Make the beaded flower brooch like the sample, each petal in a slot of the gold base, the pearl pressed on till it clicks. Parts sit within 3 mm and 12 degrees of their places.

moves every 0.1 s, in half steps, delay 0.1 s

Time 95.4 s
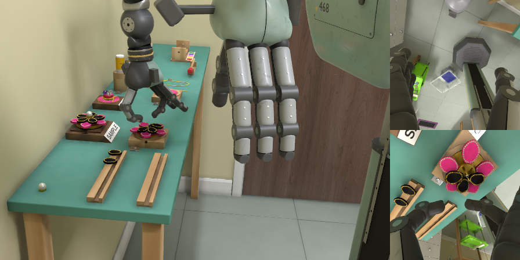C523 R475603504511599492582496557028t500476629i523599632m500522631r477600632e503504567 L514545363500600500476501597126t500576645i523426647m500426647r477426647e578446330

R474496458504600505500
R474500458505600504500
R474504458505600504500
R474504458506600502500
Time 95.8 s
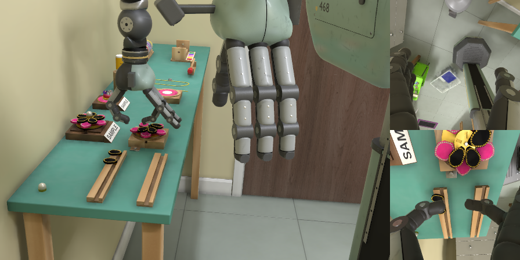C523 R468603495501600492599498486028t500476629i523599632m500522631r477600632e498504562 L514545363500600500476501597126t500576645i523426647m500426647r477426647e578446330

R474506458507600500500e457508441
R474510458506600499500e456506436
R474514458506598499500e461506432
R475518461504594498500e464500432 Le494498501
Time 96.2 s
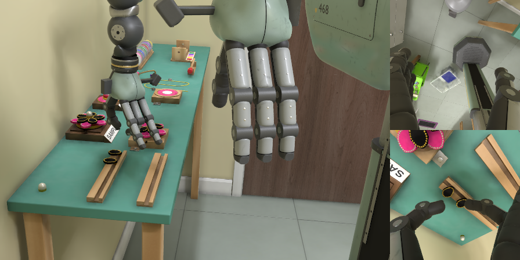C523 R462605486497600498563501422028t500476629i523599632m500522631r477600632e490506550 L514545363500600500476500597126t500576645i523426647m500426647r477426647e579447330

R478524466504586498500e470508437
R481530473504572498500e481520450
R487530480501550498500
R495530491500528500500
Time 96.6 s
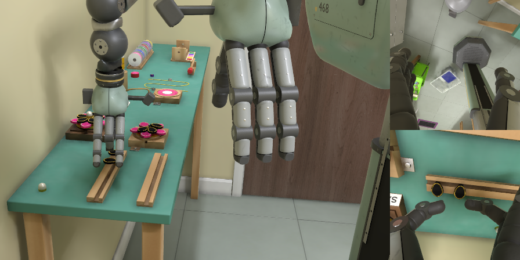C523 R457610478499600504505504400028t500476629i523599632m500522631r477600632e484508537 L514545362500600500476500597126t500576645i523426647m500426647r477426647e579446330

R500520497
R502510501500502500500
hold
hold
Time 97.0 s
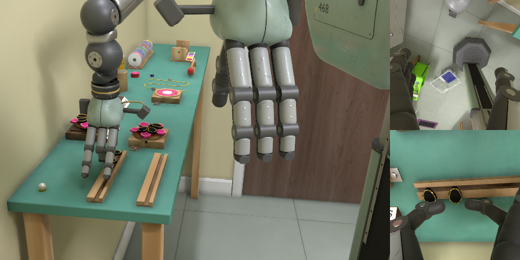C523 R456615477501600504492504400028t500476629i523599632m500522631r477600632e483512534 L514545363500600500476500597126t500576645i523426647m500426647r477426647e579446330

R500504500
R497508500
R499510502
R502510501
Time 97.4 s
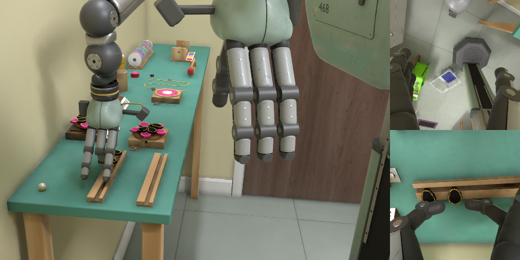C523 R455616477501600504492504400028t500476629i523599632m500522631r477600632e483512534 L514545363500600500476500597126t500576645i523426647m500426647r477426647e579446330

R503508500
R502504501
R502502501i500502498
Ri500503498
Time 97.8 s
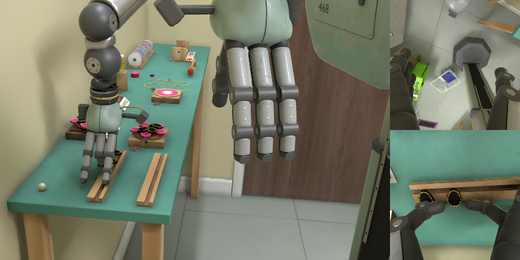C523 R455618477501600504492504400028t500476629i523599632m500522631r477600632e482513534 L514545363500600500476500597126t500576645i523426647m500426647r477426647e579446330

Ri500503497
Ri500503497
Rt500502500i500503497m500498500r500503497
Rt500505500i500501499m500495500
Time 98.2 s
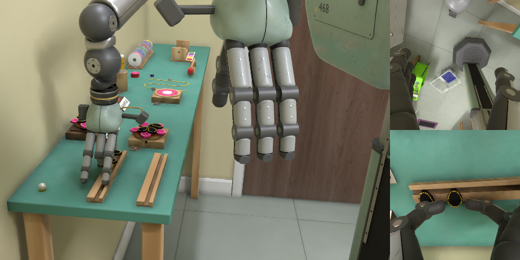C523 R455618477501600504492504400028t500476629i523601630m500522631r477600632e483514534 L514545363500600500476500597126t500576645i523426647m500426647r477426647e579446330

Rm500495500
Rt500504500m500495500
Rt500503500m500495500
Rt500498499m500499499
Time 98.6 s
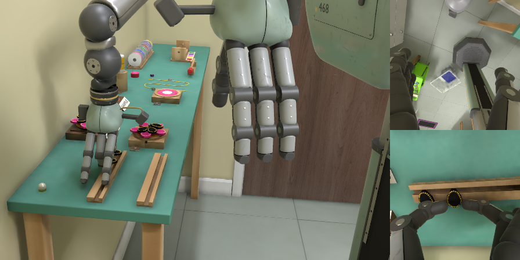C523 R455618477501600504492504400019t500481630i523603629m500517631r477599632e482514534 L514545363500600500476500597126t500576645i523426647m500426647r477426647e579446330

Rt500500498i500498502m500497498r500503498
Rt500501498i500495505m500496498r500499500
Rt500503499i500494505r500497502
Rt500502499i500494505r500495504
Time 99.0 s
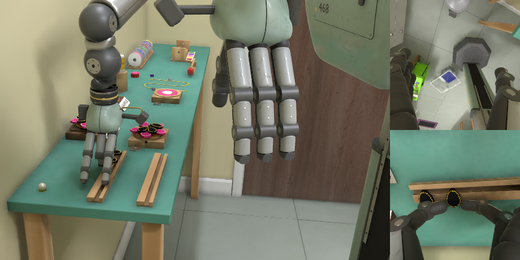C523 R455618477501600504492504400018t500480629i523601630m500515630r477599632e482514534 L514545363500600500476500597126t500576645i523426647m500426647r477426647e579446330

Rr500494504
Rt500502499i500494504r500494504
Ri500495504
Ri500494504
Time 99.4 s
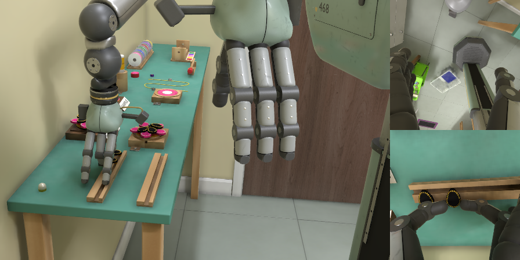C523 R455618477501600503492503400017t500480629i523598633m500515630r477592637e483514534 L514545363500600500476500597126t500576645i523426647m500426647r477426647e579446330

Rt500503499i500494505m500497499r500499501
R503498502m500496499r500498502
R504482505i500494505r500497502
R505464509502508501500t500503499i500496503m500495498r500497502
R514444531499532502500i500499500m500496498e509462535
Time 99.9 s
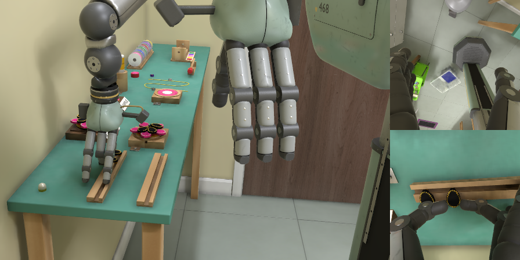C523 R455617477501600503492503400016t500481629i523595636m500515631r477590639e483513535 L514545363500600500476500597126t500576645i523426647m500426647r477426647e579446330

R526436558499558502500i500502499r500501499e522446560
R539446580499582502500t500502499e537450576
R546464591499594502500i500504497r500502499e549474588
R547480597500600503500e558496592
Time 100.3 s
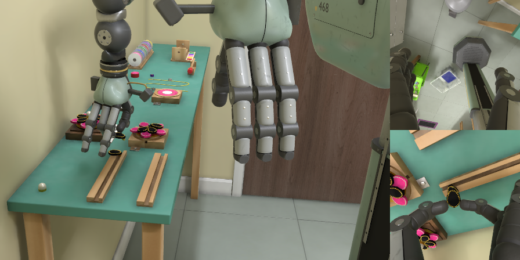C523 R460605488500600503454502411016t500481629i523593637m500514631r477589639e488503547 L514544362500600500476500597126t500576645i523426647m500426647r477426647e579446330

R544488597500600503500e562506580
R543498591500598503500r500499500e564510574
R541504584500590503500t500503499i500499500m500495498e564514567
R537514574502578501500i500499501r500498501e555514553
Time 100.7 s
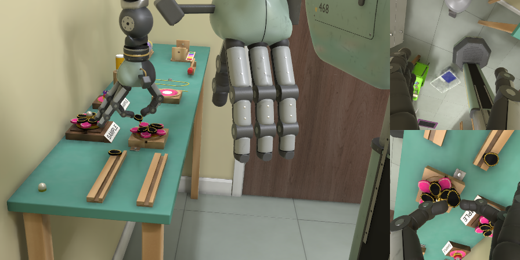C523 R470602508500600502406501465016t500481629i523595636m500514631r477590639e502504566 L514544363500600500476500597126t500576645i523426647m500426647r477426647e579446330

R529520558502562501500i500497502r500498501e540514536
R517524533502536501500i500496503e519510517
R507524513501516498500i500498501
R502514504500504500500i500499501m500496498
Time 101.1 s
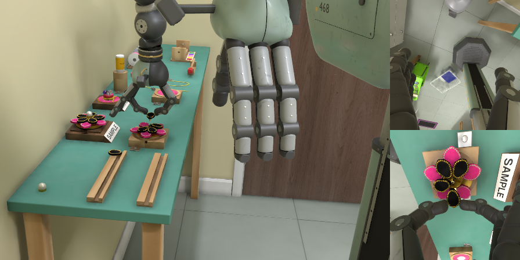C523 R476606521500600503401500510015t500481629i523592637m500514631r477588640e512506575 L514544363500600500476501597126t500576645i523426647m500426647r477426647e578446330

Rm500497498r500501500
Rr500502499
Ri500503497r500502499
Rr500502499
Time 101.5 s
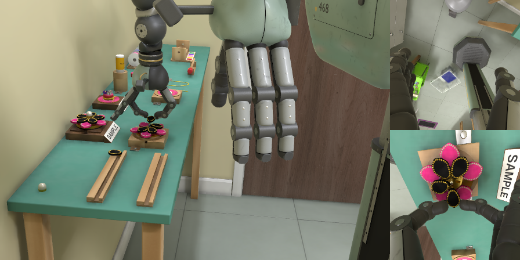C523 R476609522501600503401500512015t500481629i523592638m500514631r477588640e512507575 L514545363500600500476501597126t500576645i523426647m500426647r477426647e578446330

R503504500498500499500
R503508500497502500500
R503506500497502500500
R503502500
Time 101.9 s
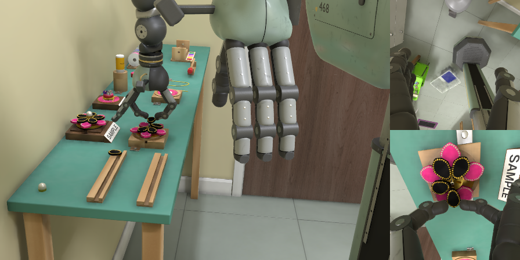C523 R476610522501600502401501513015t500481629i523591639m500514630r477591638e512507575 L514545363500600500476500597126t500576645i523426647m500426647r477426647e578446330

R503502500
R501504498
R501504498499500502500
R501504498496500502500
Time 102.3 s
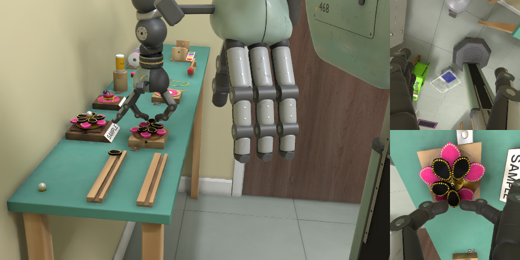C523 R476611522501600501401501513015t500481629i523591639m500514630r477591639e513508575 L514545363500600500476501597126t500576645i523426647m500426647r477426647e578446330

R503504500494500501500
R502504501492500501500
R503502502
R503500500
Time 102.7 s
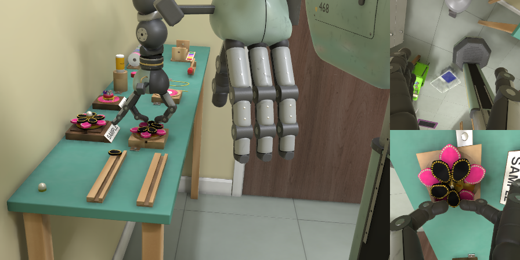C523 R476612522500600497401500513015t500481629i523591639m500514630r477591639e515508577 L514545363500600500476501597126t500576645i523426647m500426647r477426647e578446330

hold
hold
Rt500502499i500504497m500497499
Rt500501500i500502499m500499500
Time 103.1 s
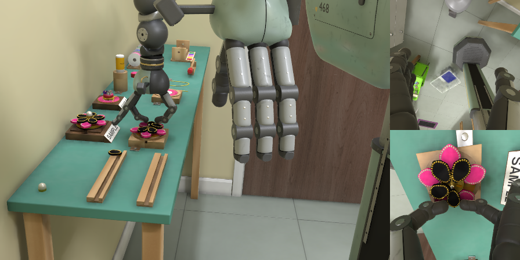C523 R476612521500600496401500513015t500481629i523591639m500514630r477591639e515509577 L514545363500600500476500597126t500576645i523426647m500426647r477426647e578446330

Rt500499500i500501500m500501500
hold
Rt500498500m500501500
Rt500497500i500504497m500504500r500504497
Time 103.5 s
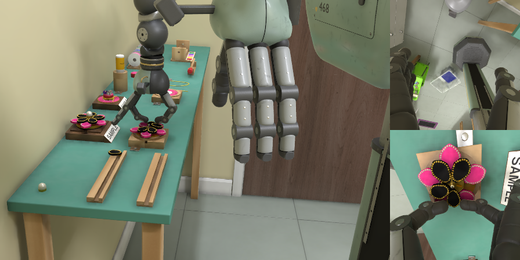C523 R476612521500600496401500513016t500481629i523591639m500515631r477591639e515509577 L514545363500600500476501597126t500576645i523426647m500426647r477426647e578446330

Rt500496500i500506496m500506500r500508494
Ri500505496r500509493
Ri500505496r500508494
Ri500507494m500502500r500505496
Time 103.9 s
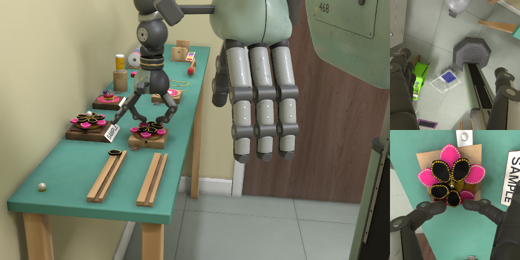C523 R476612521500600496401500513025t500478629i523594636m500520631r477597634e515509577 L514545363500600500476501597126t500576645i523426647m500426647r477426647e578446330

Ri500507494
Rr500501499
hold
hold
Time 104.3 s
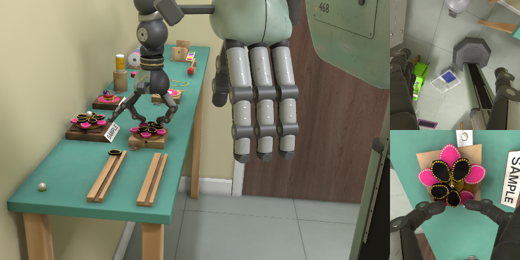C523 R476612521500600496401500513027t500476629i523602630m500522631r477601631e515509577 L514545363500600500476501597126t500576645i523426647m500426647r477426647e578446330

R503496500500498500500r500502498
R503484500500492500500
R503470500500480500500
R504468498498452499500
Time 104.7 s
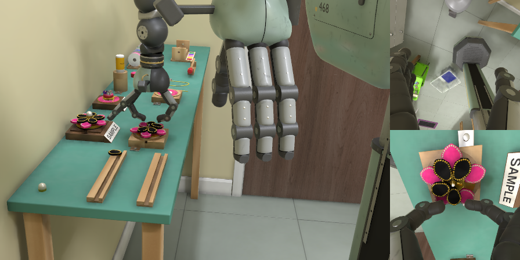C523 R476610522500600496400500508028t500476629i523602630m500522631r477601631e516508578 L514545363500600500476501597126t500576645i523426647m500426647r477426647e578446330

R505472496498424499500
R505478496497410500500
R506484495497404498500e492488494
R505488496498402499500e486488492
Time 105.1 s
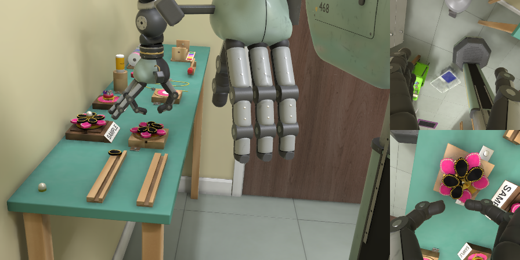C523 R477605521503600495411500454028t500476629i523602630m500522631r477601631e517507578 L514545363500600500476500597126t500576645i523426647m500426647r477426647e578446330

R505488496498402499500e485490486
R506490495500400497500
R506492495500402497500
R505492496500402497500
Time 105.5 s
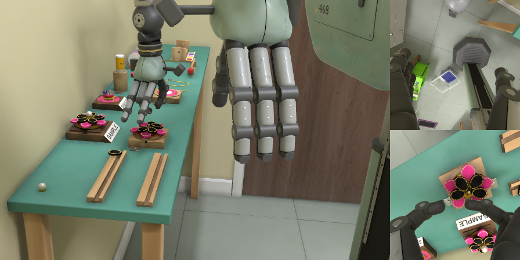C523 R478603520507600497466500406028t500476629i523602630m500522631r477601631e514505576 L514545363500600500476500597126t500576645i523426647m500426647r477426647e579447330

R505494496501402496500
R506496495501402496500e475490480
R506496495502402497500e474486478
R506496495501404498500
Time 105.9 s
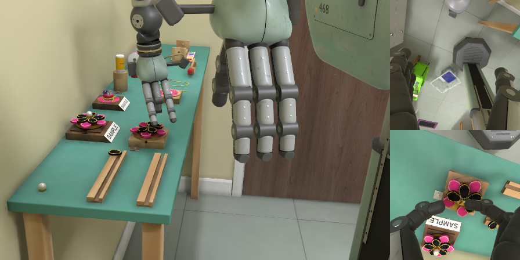C523 R479602520510599504538500408028t500476629i523602630m500522631r477601631e510504573 L514544363500600499476501597126t500576645i523426647m500426647r477426647e579447330

R506496495502404497500
R508498496502402497500
R508498496504402498500e485490486
R509500495503400500500
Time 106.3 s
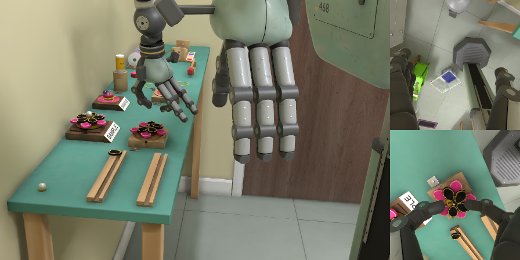C523 R480602519506599511590499457028t500476629i523602630m500522631r477601631e506502570 L514545363500600500476501597126t500576645i523426647m500426647r477426647e578446330

R508500493503402500500
R508500496503402500500
R507500498503402500500
R508502496504402501500e510496510
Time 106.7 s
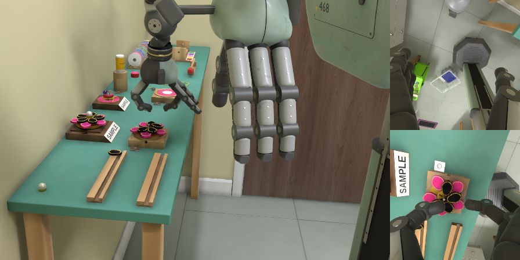C523 R481602518496599514596500529028t500476629i523602630m500522631r477601631e506501570 L514545363500600500476500597126t500576645i523426647m500426647r477426647e578446330

R510504497504402501500
R508504496502404501500
R508506499502402501500
R508508499502406501500
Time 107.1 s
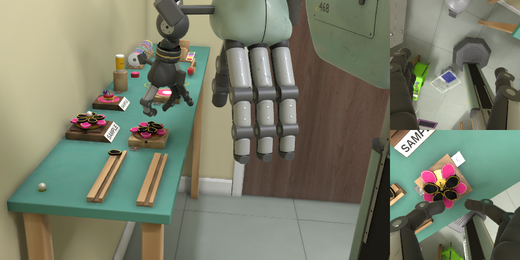C523 R482603517487599509552499585028t500476629i523602630m500522631r477601631e510502573 L514545363500600500476500597126t500576645i523426647m500426647r477426647e578446330

R508510499500410503500
R506510499500424503500
R506512499500440503500
R501516498500458503500
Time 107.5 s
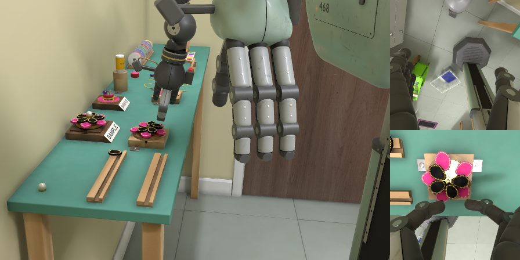C523 R483606517482598500493499600028t500476629i523602630m500522631r477601631e519505580 L514545363500600500476500597126t500576645i523426647m500426647r477426647e578446330

R503516500500476500500
R503510500500490500500
hold
hold
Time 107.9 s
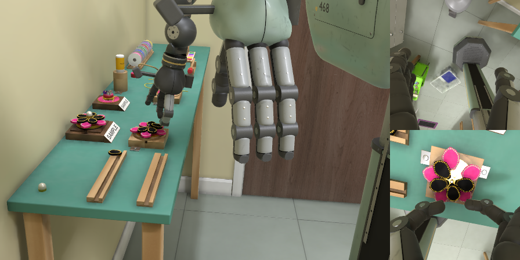C523 R483609517482598497478499597028t500476629i523602630m500522631r477601631e521507581 L514545363500600500476500597126t500576645i523426647m500426647r477426647e578446330

hold
R500502497502502504500
R499506494501502508500
R501508496501502506500
R500508500
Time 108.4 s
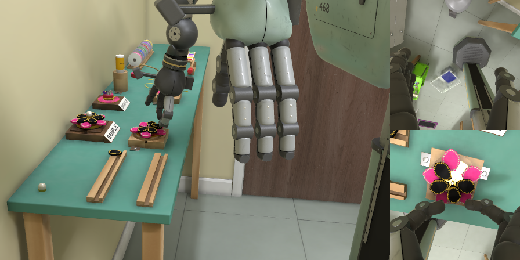C523 R482609516479598497479498598028t500476629i523602630m500522631r477601631e521507581 L514545363500600500476501597126t500576645i523426647m500426647r477426647e578446330

R500508500
R500506500
R500504500
R500504500
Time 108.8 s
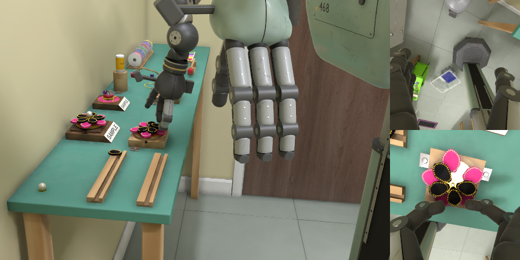C523 R482611516478598498479498598028t500476629i523602630m500522631r477601631e520508580 L514545363500600500476501597126t500576645i523426647m500426647r477426647e578446330

hold
hold
hold
Rt500504500m500496500r500502498
Rt500505500m500495500
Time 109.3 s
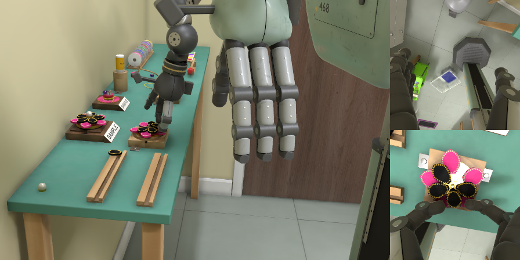C523 R482612516478598498479498598027t500476629i523602630m500522631r477601631e519508580 L514545363500600500476501597126t500576645i523426647m500426647r477426647e578446330

Rm500495500
Rt500504500m500495500
Rm500495500
Rt500499499m500499499
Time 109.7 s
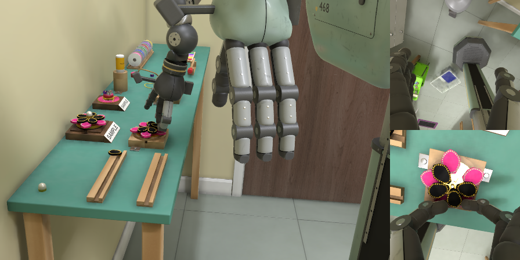C523 R482612516478598498479498598018t500481630i523602630m500517631r477600631e520508580 L514545363500600500476500597126t500576645i523426647m500426647r477426647e578446330

Rt500500498i500497503m500496497r500500499
Ri500494505r500498502
Rt500503499m500496499r500497502
Rt500503499m500497500r500498501
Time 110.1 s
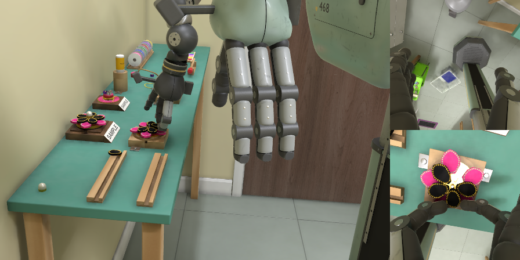C523 R482612516478598498479498598018t500480629i523598633m500515630r477597634e520508580 L514545363500600500476500597126t500576645i523426647m500426647r477426647e578446330

Ri500496503r500499501
Ri500496503m500497499r500496503
Rt500502499i500496503
R503492500501500498500m500496498r500498501
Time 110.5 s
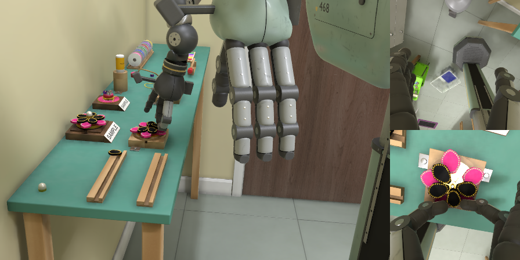C523 R482612516478598498479498598017t500481629i523594636m500515631r477594636e520508580 L514545363500600500476501597126t500576645i523426647m500426647r477426647e578446330

R503478500502502494500r500499501
R503476500503504482500r500498501
R503484500507508468500
R501492498510510465500r500500499
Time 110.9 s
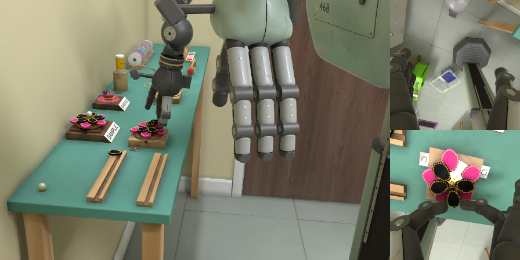C523 R482609516487599500481498598016t500481629i523592638m500515631r477592638e517507579 L514544363500600500476501597126t500576645i523426647m500426647r477426647e578446330

R501496498508508470500r500499500
R501500498503504482500
hold
hold
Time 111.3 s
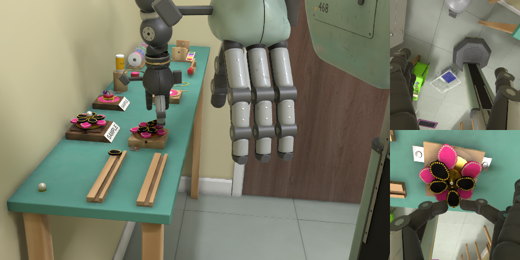C523 R482608516506600504485496599016t500481629i523592638m500515631r477590638e508505572 L514545363500600500476501597126t500576645i523426647m500426647r477426647e578446330

R504498501
hold
R501502498
R503506500500498503500
